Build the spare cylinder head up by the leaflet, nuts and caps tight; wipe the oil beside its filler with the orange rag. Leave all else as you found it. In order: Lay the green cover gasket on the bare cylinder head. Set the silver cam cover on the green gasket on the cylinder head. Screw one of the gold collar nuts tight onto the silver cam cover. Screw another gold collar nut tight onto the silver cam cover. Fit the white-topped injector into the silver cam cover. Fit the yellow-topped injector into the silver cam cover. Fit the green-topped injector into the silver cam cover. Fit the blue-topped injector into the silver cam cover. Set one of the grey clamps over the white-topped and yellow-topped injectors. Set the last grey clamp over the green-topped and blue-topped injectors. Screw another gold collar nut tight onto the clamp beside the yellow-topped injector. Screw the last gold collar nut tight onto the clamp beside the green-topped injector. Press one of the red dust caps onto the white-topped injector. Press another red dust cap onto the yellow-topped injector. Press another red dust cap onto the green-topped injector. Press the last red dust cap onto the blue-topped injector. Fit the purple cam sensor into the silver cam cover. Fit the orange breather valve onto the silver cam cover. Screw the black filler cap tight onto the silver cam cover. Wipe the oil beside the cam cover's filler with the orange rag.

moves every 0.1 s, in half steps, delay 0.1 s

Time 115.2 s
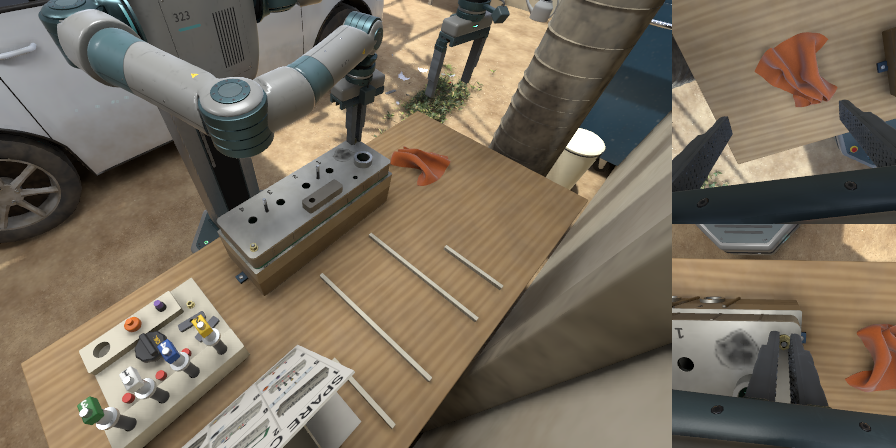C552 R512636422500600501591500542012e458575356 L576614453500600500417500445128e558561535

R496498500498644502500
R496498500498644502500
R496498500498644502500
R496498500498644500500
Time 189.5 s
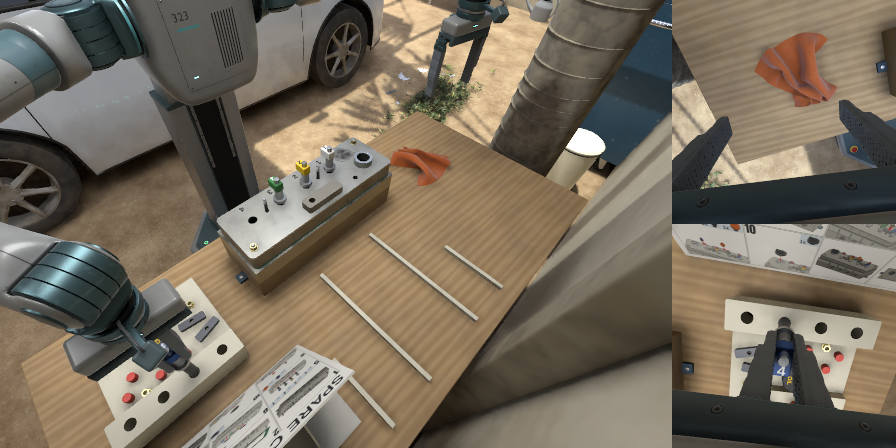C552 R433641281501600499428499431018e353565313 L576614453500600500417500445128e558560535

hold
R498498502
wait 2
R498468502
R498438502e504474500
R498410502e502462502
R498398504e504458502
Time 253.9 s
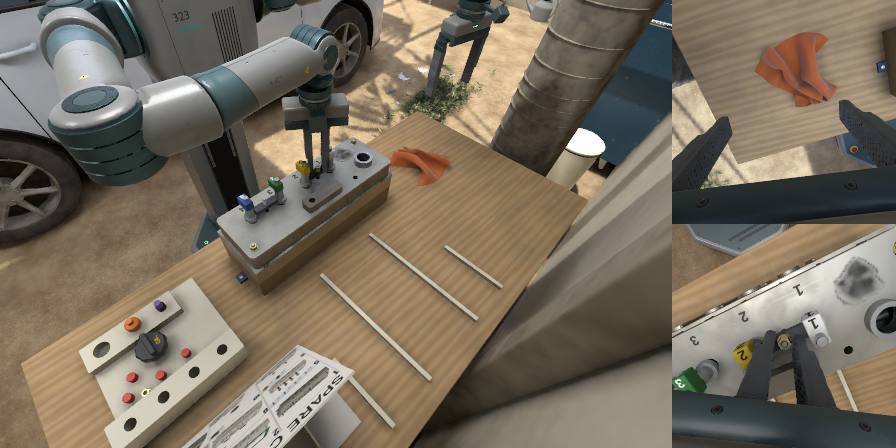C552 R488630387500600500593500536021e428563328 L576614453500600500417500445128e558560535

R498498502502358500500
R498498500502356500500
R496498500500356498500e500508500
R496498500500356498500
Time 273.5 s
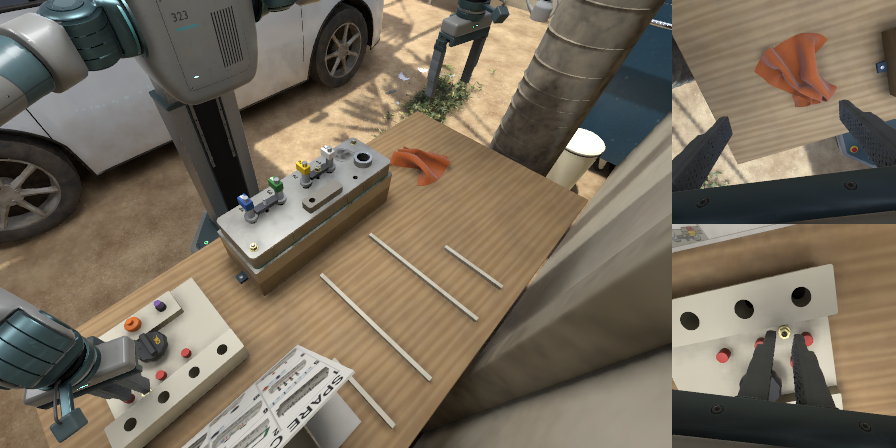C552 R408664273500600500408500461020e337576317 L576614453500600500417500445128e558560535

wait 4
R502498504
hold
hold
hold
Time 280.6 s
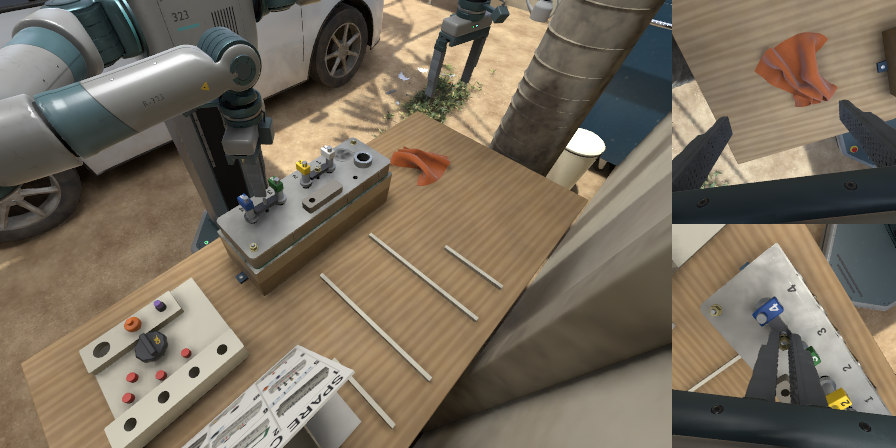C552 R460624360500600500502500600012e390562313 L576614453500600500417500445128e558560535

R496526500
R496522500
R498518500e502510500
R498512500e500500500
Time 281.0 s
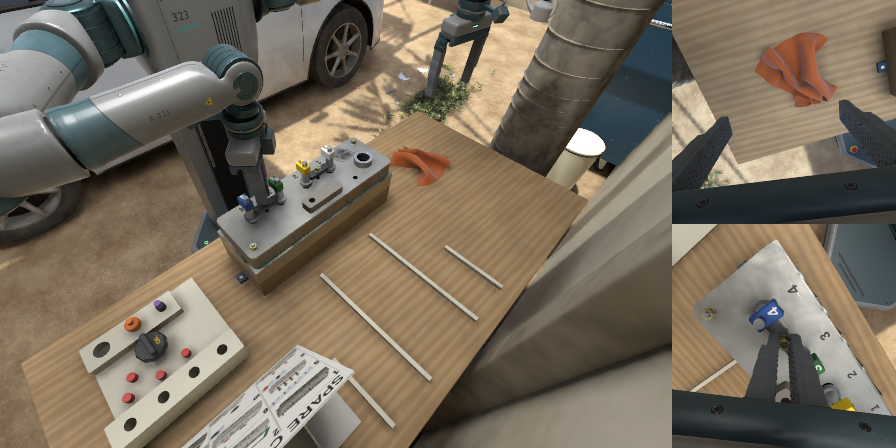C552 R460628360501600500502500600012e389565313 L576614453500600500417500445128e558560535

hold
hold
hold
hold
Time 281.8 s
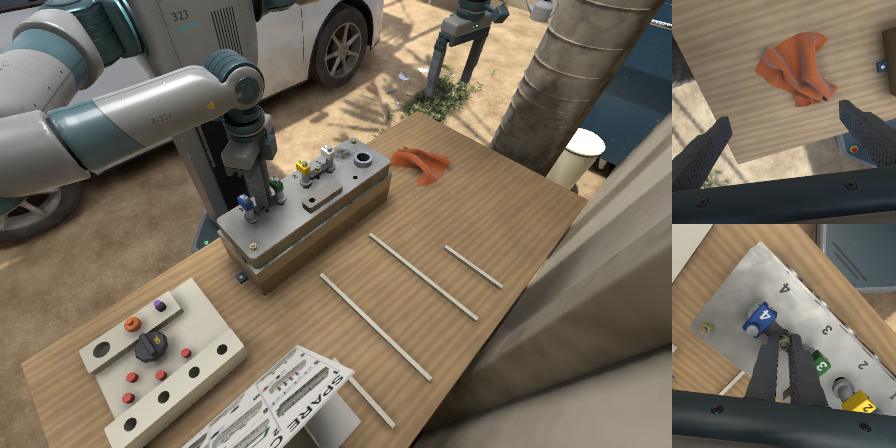C552 R460629360501600500537500593012e390564313 L576614453500600500417500445128e558560535

R498502500500640500500e502498500
R498502500500640500500
R498502500500642500500
R498502500500642500500e500492500
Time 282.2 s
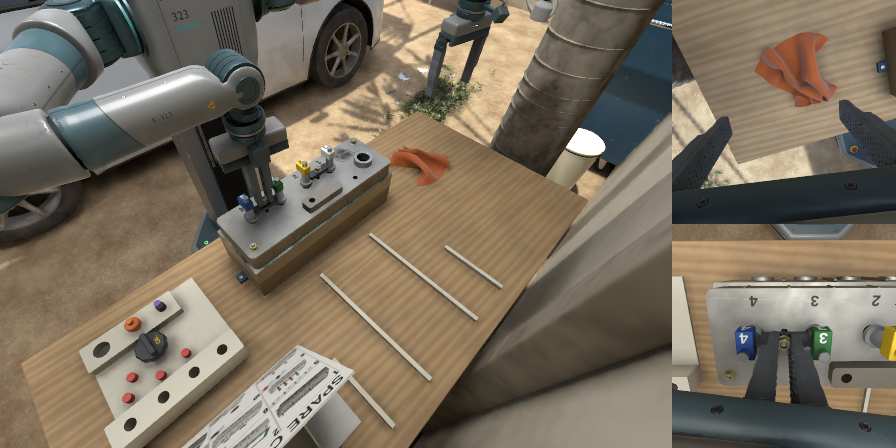C552 R460629360500600500591500540012e390563313 L576614453500600500417500445128e558560535

R498502500500642500500
R498502500500642500500
R498502500500642500500
R498502500500642500500
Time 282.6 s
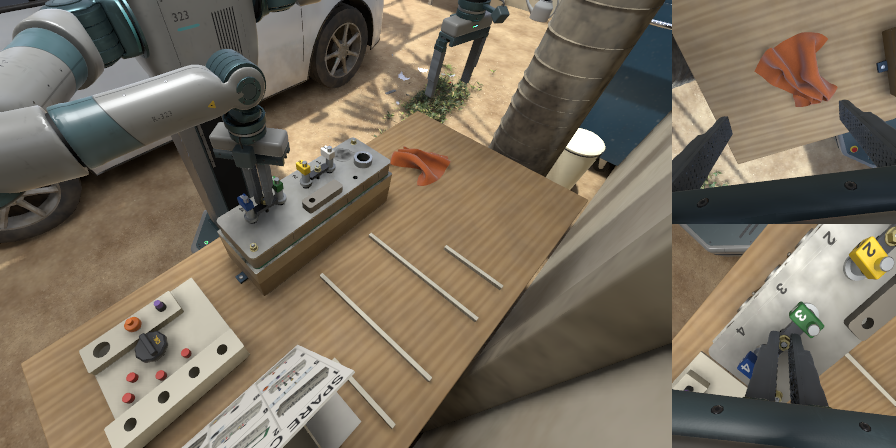C552 R460629360500600500593500464012e390562313 L576614453500600500417500445128e558560535

R498502500500642500500e500492500
R498502500500640500500
R498502500500640500500
R496502500500642500500
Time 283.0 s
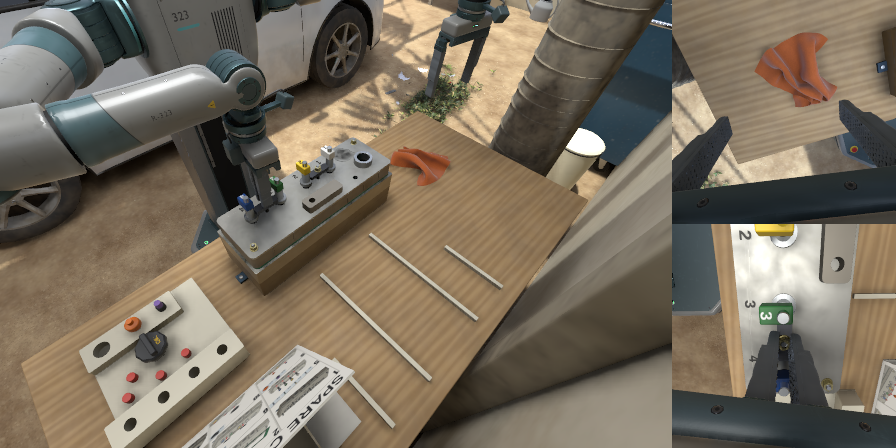C552 R461629360500600500540500409012e390560313 L576614453500600500417500445128e558560535

R496502500500642500500
R496502500500642500500e504494502
R496502500500642500500
R496502500500642500500
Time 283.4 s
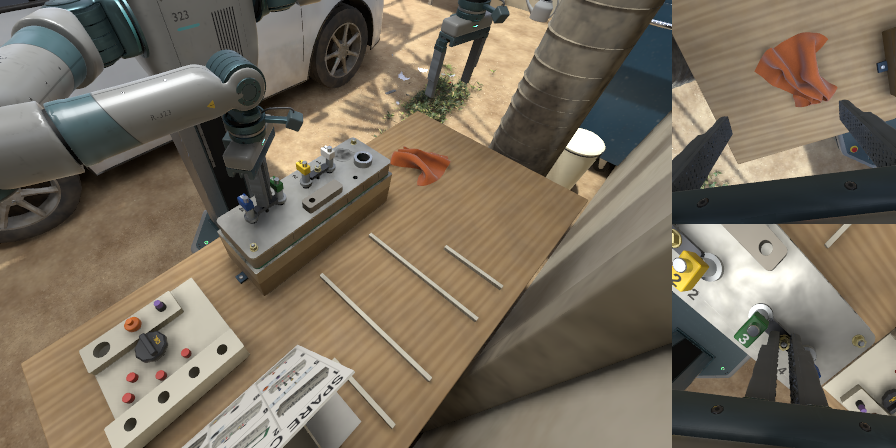C552 R461629360500600500464500407012e390559313 L576614453500600500417500445128e558560535

R496502500500642500500
R496502500500642500500e502490502
R496502500500642500500
R496502500500642500500
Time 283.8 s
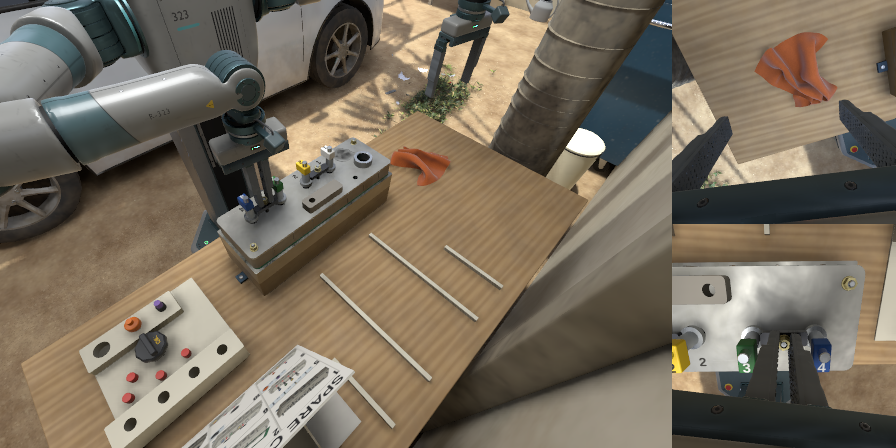C552 R461629360501600500408501460012e389558313 L576614453500600500417500445128e558560535

R496502500500642500500
R496502500500634500500
R496502500500598500500
hold
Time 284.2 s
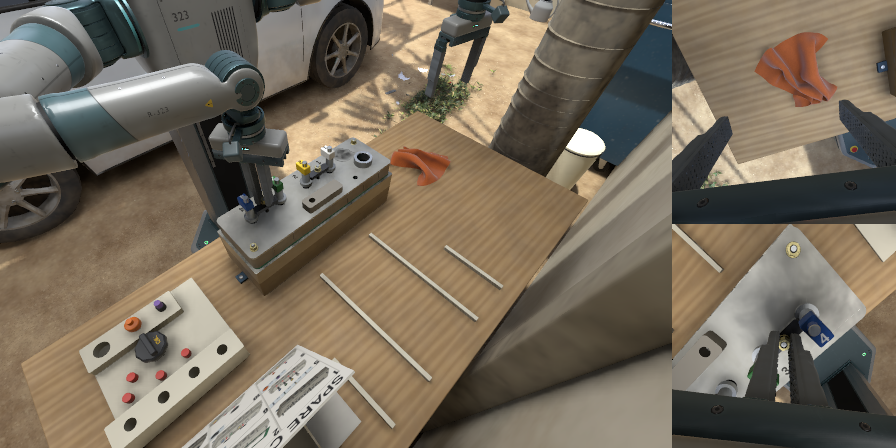C552 R460629360501600500405501532012e389557313 L576614453500600500417500445128e558560535

hold
hold
hold
hold
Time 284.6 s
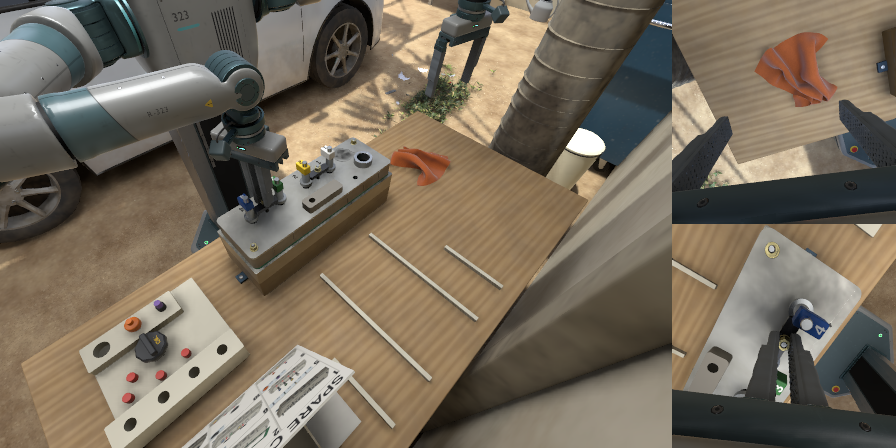C552 R460629360501600500408501540012e389557313 L576614453500600500417500445128e558560535

R498498500
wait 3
R498498500500500500510
R498498500500500500509
hold
hold
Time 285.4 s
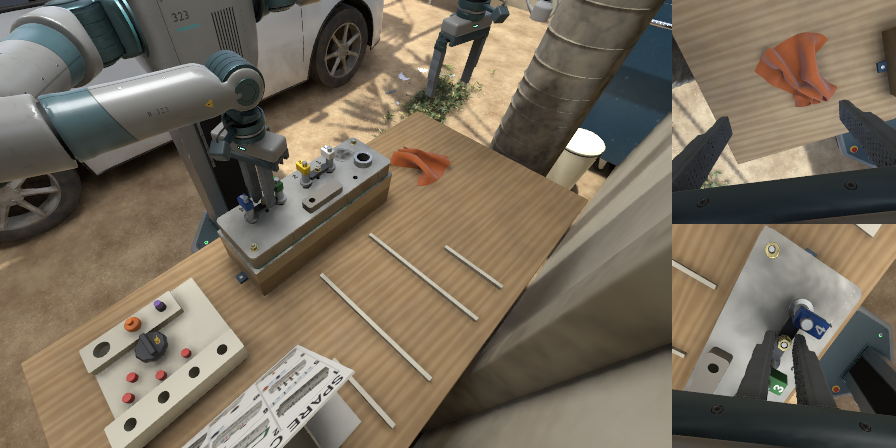C552 R460629360501600500408500540021e389557313 L576614453500600500417500445128e558560535

R496500502500484500500
R496502502500444500500
R496502502500402500500
R496500500500372500500
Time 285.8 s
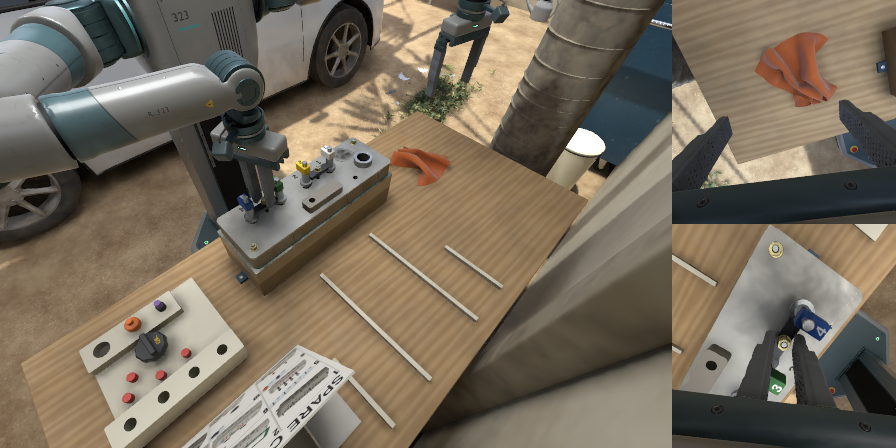C552 R460629360500600500403500525021e389558313 L576614453500600500417500445128e558560535

R496500500500360500500e504510500
R498500500500358500500
R498498500500356500500
R498498502500356500500
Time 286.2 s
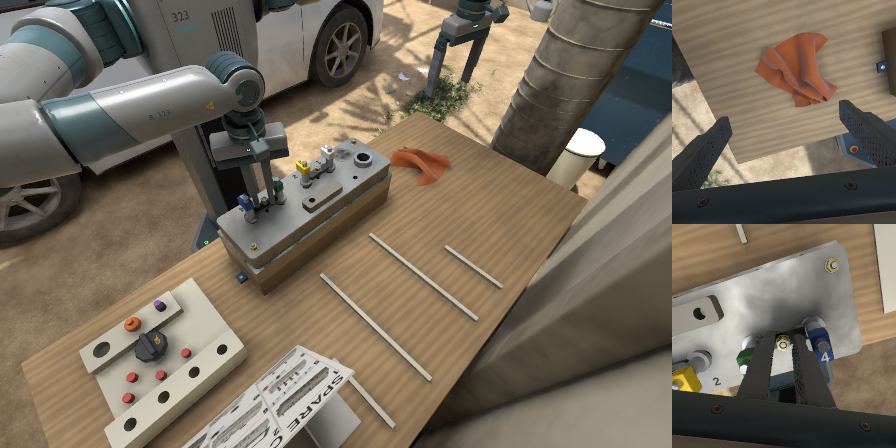C552 R460630360500600500413500451021e389559313 L576614453500600500417500445128e558560535

R498498502500356500500e504504500
R498498502500356500500
R498498500500356500500
R498498500500356500500
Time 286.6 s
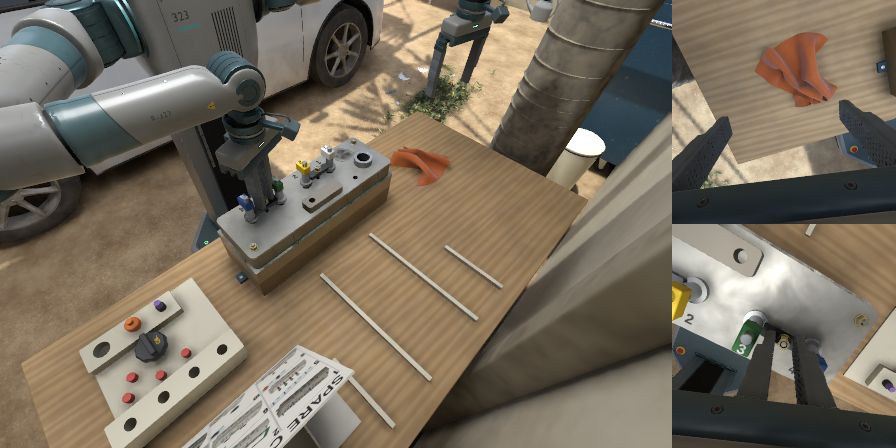C552 R460630360500600500475500403021e390560313 L576614453500600500417500445128e558560535

R498498500500358500500
R496498500500358500500e502506500
R498498500500358498500
R498498502500356498500
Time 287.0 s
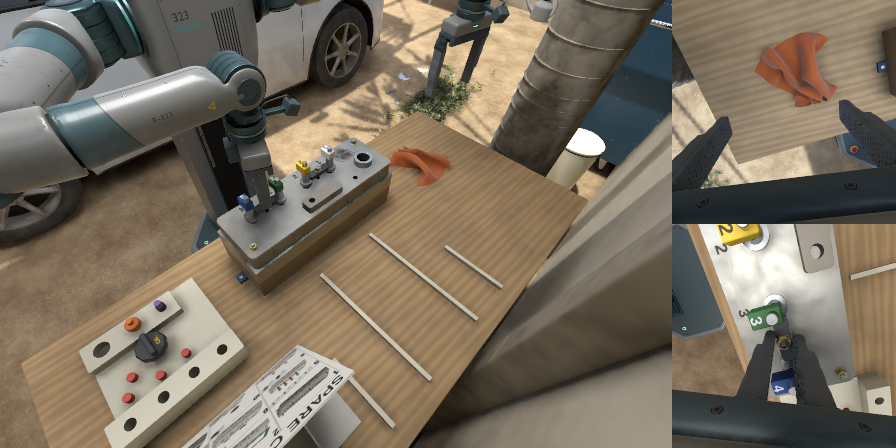C552 R460629360500600500552500415021e390562313 L576614453500600500417500445128e558560535

R498498502500356500500
R496498500500356500500e502506500
R496498500500356500500
R498498500500356500500
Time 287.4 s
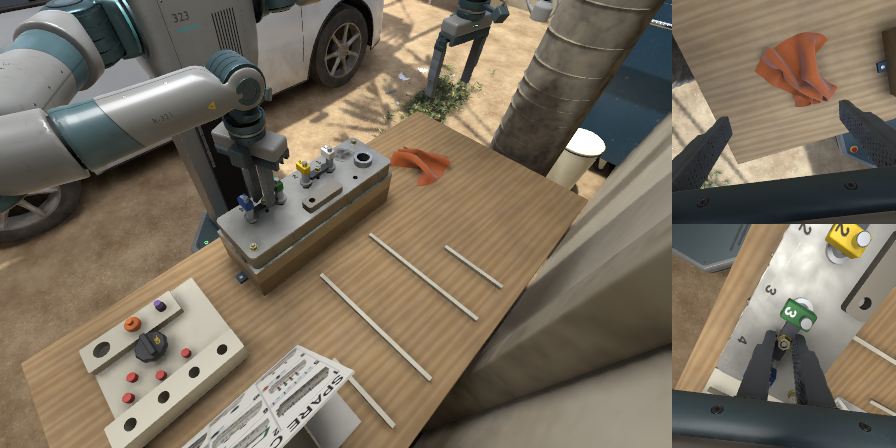C552 R460629360500600500598500479021e390563313 L576614453500600500417500445128e558560535

R498498502500356500500
R498500502500356500500e500508498
R496500500500356500500
R496500500500356500500
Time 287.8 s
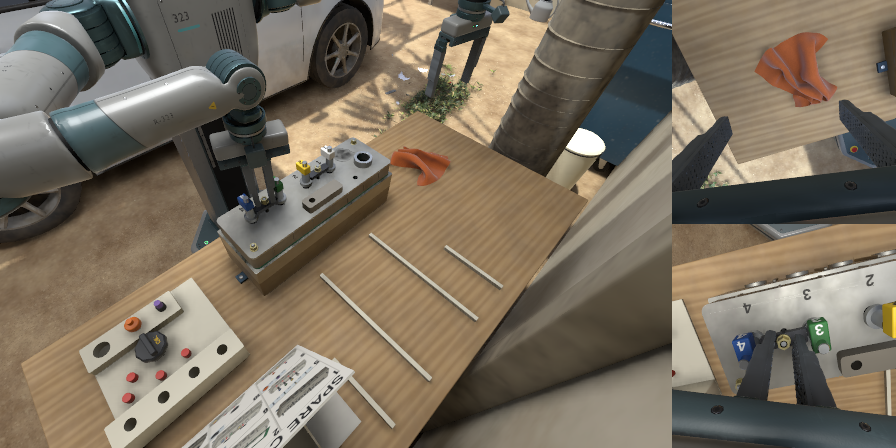C552 R460629360500600500583500556021e390564313 L576614453500600500417500445128e558560535

R496500500500358500500
R498498502502358500500
R498498502502374500500e502506500
R498498502502414500500
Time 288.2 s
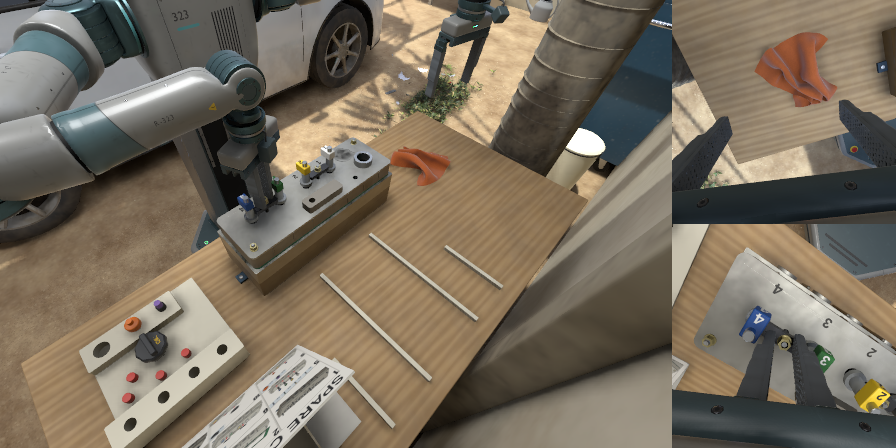C552 R460629360500600500517500598021e390566313 L576614453500600500417500445128e558560535

R498498500500456498500
hold
R496498500500496498479
hold
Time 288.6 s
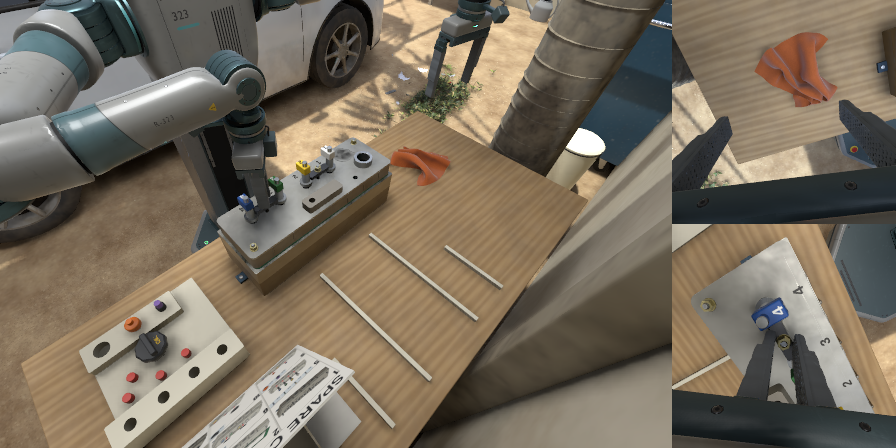C552 R460629360500600500489500599018e390565313 L576614453500600500417500445128e558560535

R496500500500500500500
hold
R496500500500518500500
R496500500500558500500
R496500500500600500500
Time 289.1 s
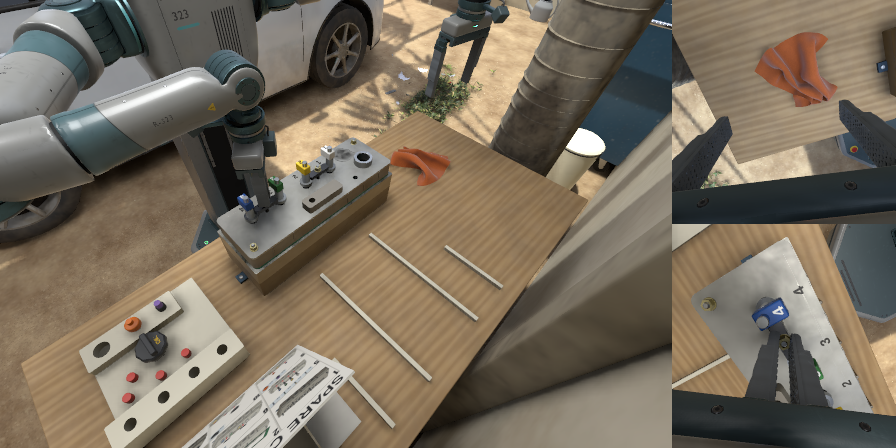C552 R460629360501600500494500600012e390565313 L576614453500600500417500445128e558560535

R496500500500628500500e504492502
R496500500500640500500
R496500500500642500500
R496500500500644500500
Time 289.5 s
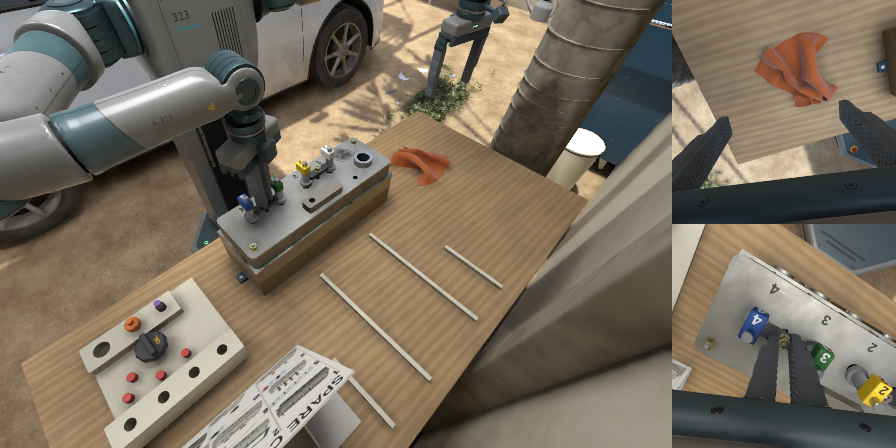C552 R460629360501600500559500581012e390564313 L576614453500600500417500445128e558560535

R496500500500644500500
R496500500500644500500e506492503
R496500500500644500500
R498500500500644500500
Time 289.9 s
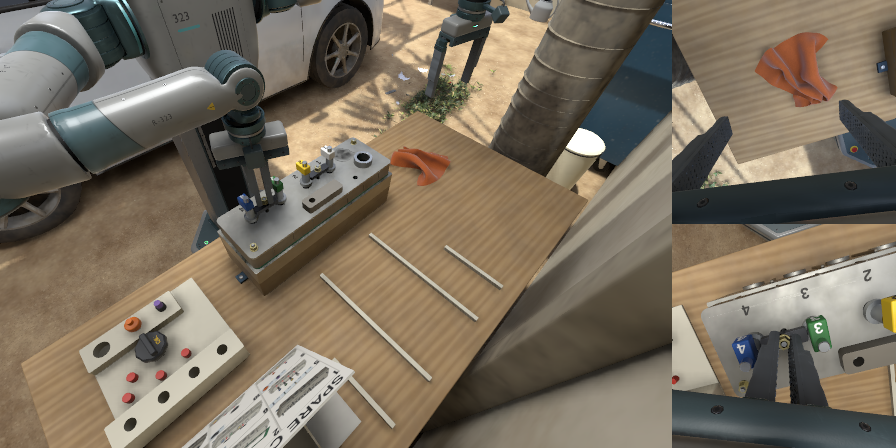C552 R460629360501600500599499514012e389563313 L576614453500600500417500445128e558560535

R498500500500644500500
R498500500500644500500e502494500
R498500500500644500500
R498500500500644500500
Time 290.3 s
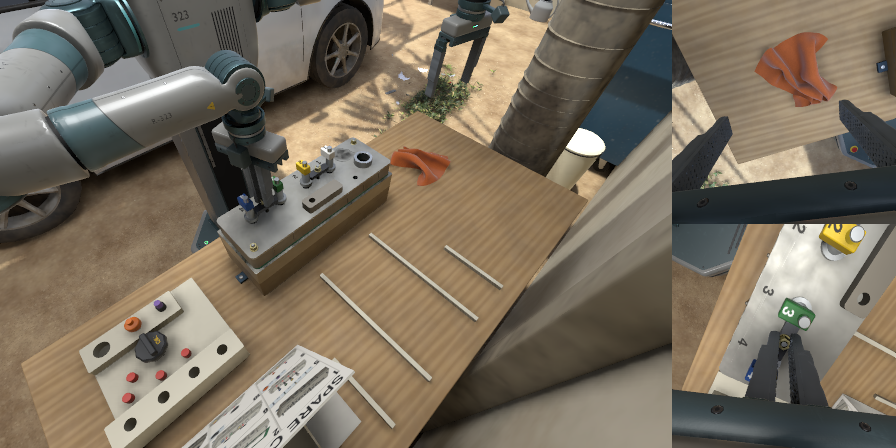C552 R460629360500600500578500438012e390562313 L576614453500600500417500445128e558560535

R496500500500644500500e504490502
R496500500500644500500
R496500500500644500500
R496500500500644500500
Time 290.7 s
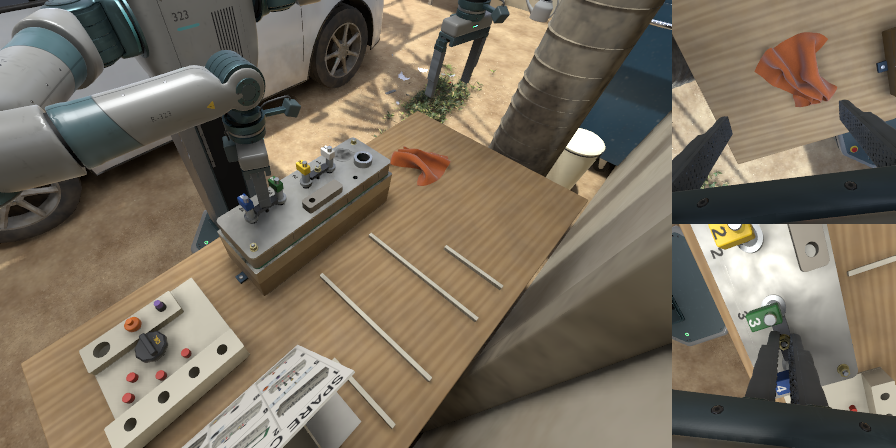C552 R460629360500600500510500400012e390561313 L576614453500600500417500445128e558560535

R498500500500644500500e500492500
R498500500500644500500
R498500500500644500500
R498500500500644500500
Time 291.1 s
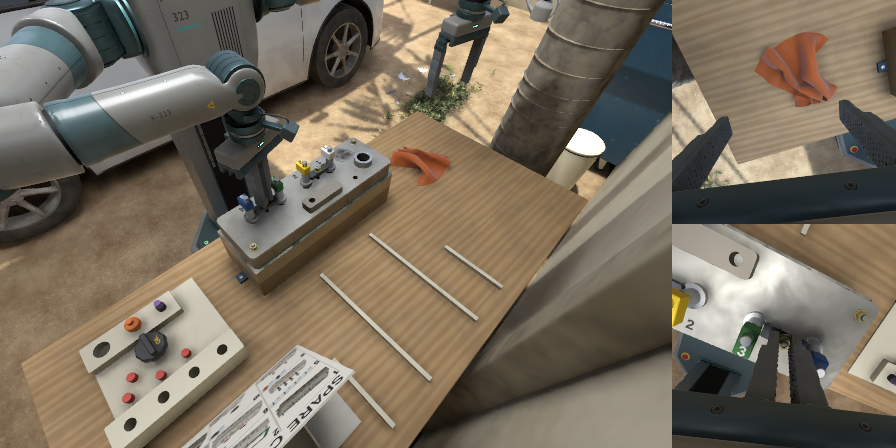C552 R460629360500600500435500424012e390559313 L576614453500600500417500445128e558560535

R498500500500644500500
R496500500500644500500e502488502
R496500500500644500500
R496500500500628500500
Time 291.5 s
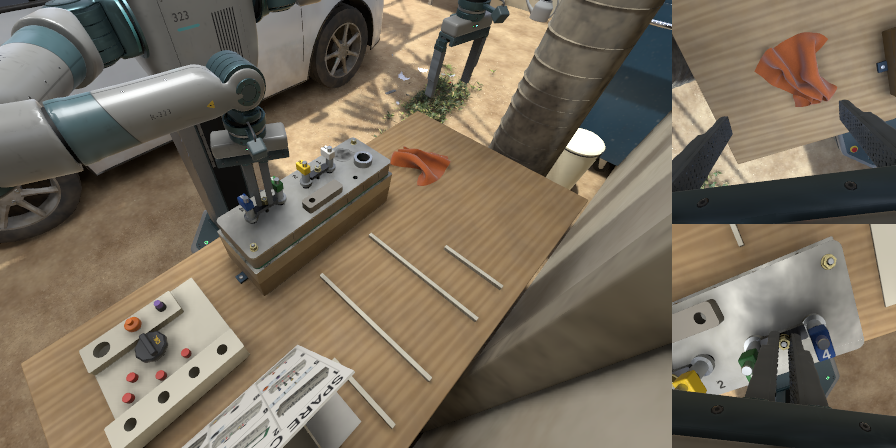C552 R460629360500600500400500495012e390558313 L576614453500600500417500445128e558560535

R496500500500586500500
R496500500500544500500
hold
hold
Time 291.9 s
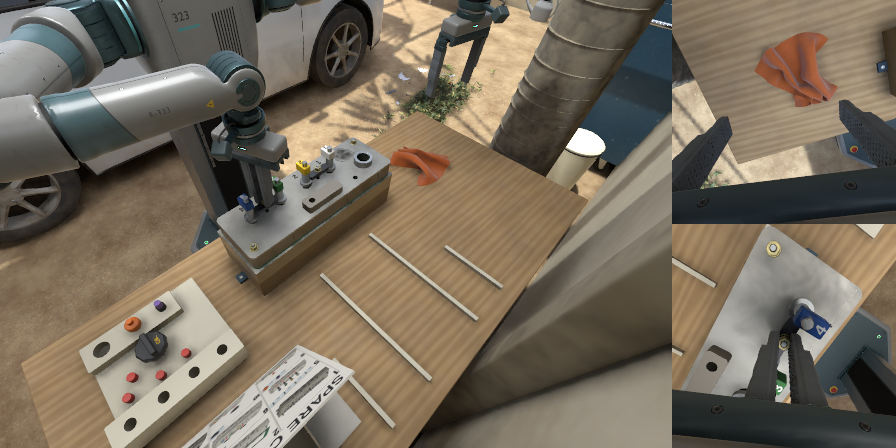C552 R460630360500600500409500541012e389557313 L576614453500600500417500445128e558560535

hold
R496500500500500500510
R496500500500500500509
hold
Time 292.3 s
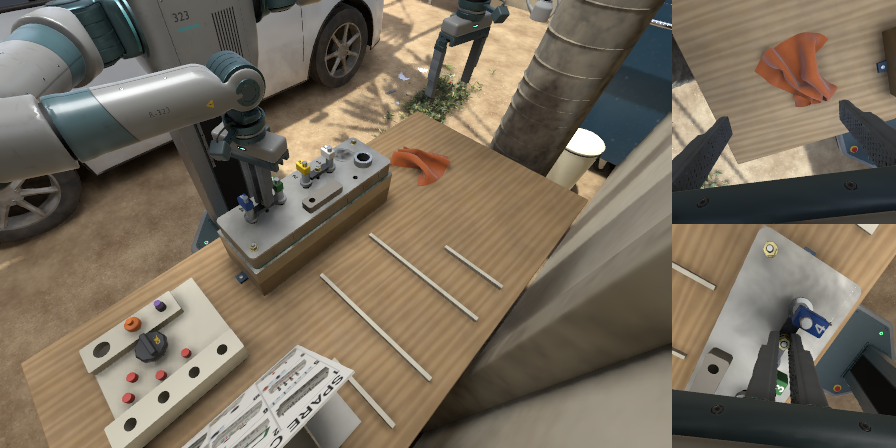C552 R460630360500600500409500542022e389557313 L576614453500600500417500445128e558560535

hold
R498498502500498500500
R498498502500464500500
R498498500500420500500
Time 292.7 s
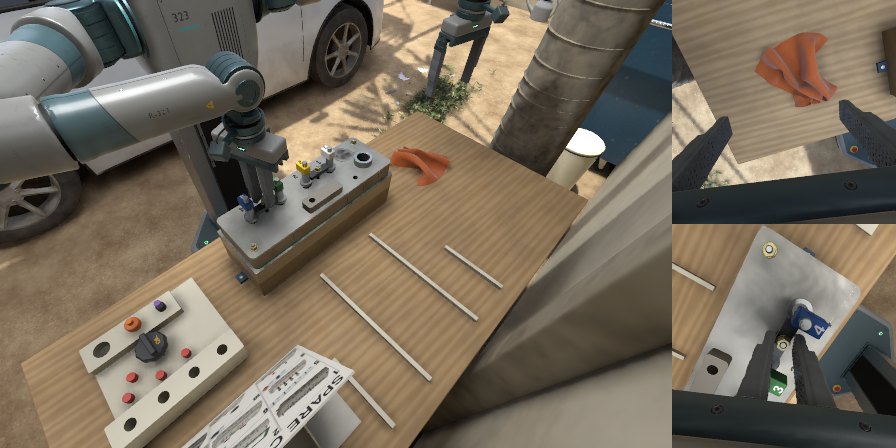C552 R460630360500600500408500538021e389557313 L576614453500600500417500445128e558560535

R498498500500382500500
R498498500500364500500e500508498
R498500500500360500500
R498498500500358500500
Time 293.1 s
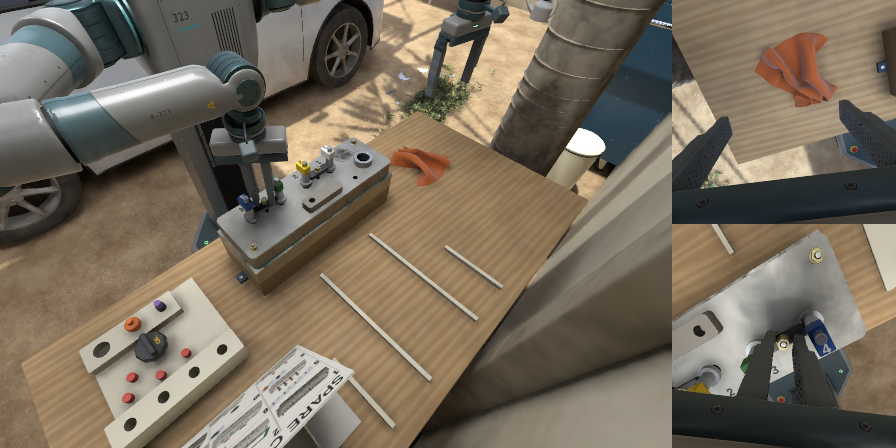C552 R460630360500600500404500470021e390559313 L576614453500600500417500445128e558560535

R498498502500358500500
R498498500500356500500e500510498
R498500502500356500500
R496500500500356500500
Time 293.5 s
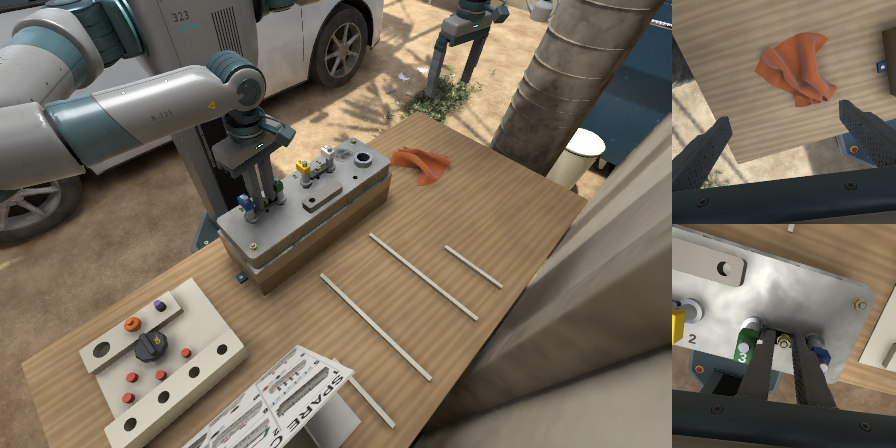C552 R460630360500600500455500411021e390560313 L576614453500600500417500445128e558560535

R496500502500356500500e502504500
R496498500500356500500
R498498500500356500500
R498498500500356500500
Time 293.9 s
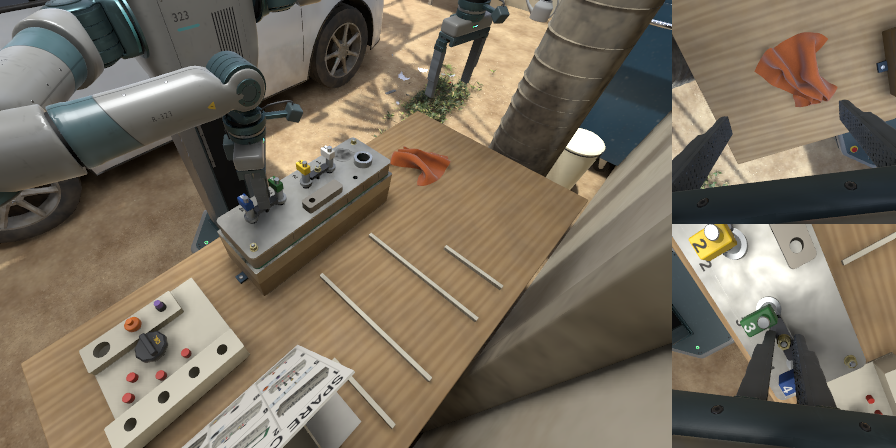C552 R460630360500600500533500406021e390561313 L576614453500600500417500445128e558560535

R498498500500356500500
R498498500500358500500e498508498
R498498502500358500500
R498500502502356500500
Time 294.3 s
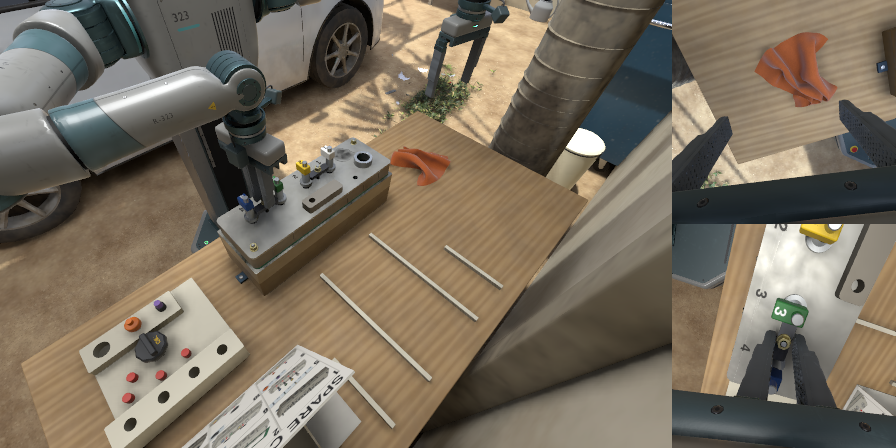C552 R460630360500600500591500458021e390563313 L576614453500600500417500445128e558560535

R498500502502356500500e502506500
R496500500500356500500
R496498500500356498500
R496498500500356498500
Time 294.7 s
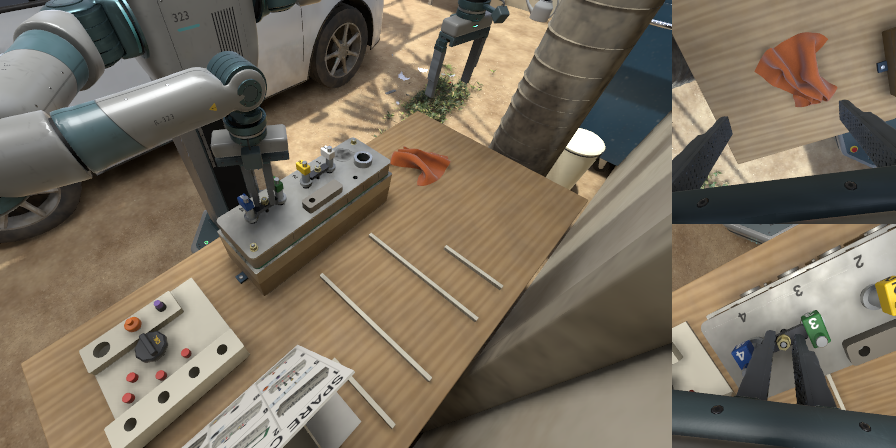C552 R460630360500600500593500537021e390564313 L576614453500600500417500445128e558560535

R498498500500356500500
R498498500500358500500e504508500
R498498500500358500500
R498498502500360500500
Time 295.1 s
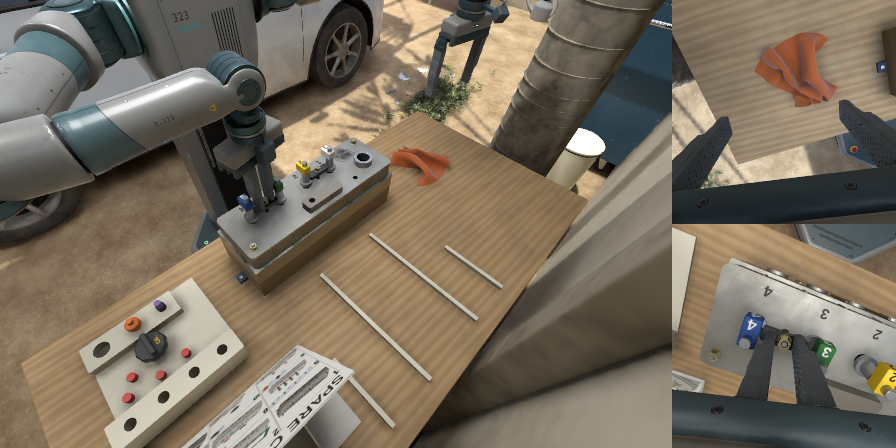C552 R460629360500600500538500593021e390565313 L576614453500600500417500445128e558560535

R496500502500392500500
R496500502500436500500
hold
R498498500500492500479
